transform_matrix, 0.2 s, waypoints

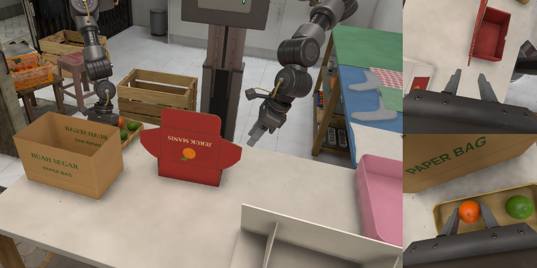R 567 -366 794, 34 0 -94, -16 -99 -6, 46. L 662 190 1000, -2 -37 -93, -100 0 2, 40. Base. Camera 1446 167 1533, -81 -14 -57, -21 98 6
right matrix: 0.925 -0.162 0.344 0.567 -0.172 -0.985 0.000 -0.366 0.339 -0.059 -0.939 0.794; gripper: 0.046
left matrix: 0.007 -1.000 -0.017 0.662 -0.927 0.000 -0.374 0.190 0.374 0.018 -0.927 1.000; gripper: 0.040
base: 0.000 0.000 0.000

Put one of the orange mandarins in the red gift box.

right matrix: 0.925 -0.161 0.344 0.562 -0.174 -0.985 0.005 -0.367 0.338 -0.065 -0.939 0.804; gripper: 0.043
left matrix: 0.019 -1.000 -0.013 0.663 -0.928 -0.013 -0.373 0.190 0.373 0.020 -0.928 0.999
